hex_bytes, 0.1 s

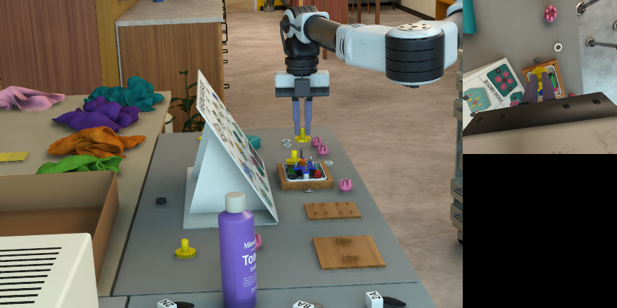R 134 405 1512, -1 100 1, 100 1 -8, 10. Base. Camera 497, -1 29 96, 100 4 0

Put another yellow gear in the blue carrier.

7928298597EB800801EE5800800800
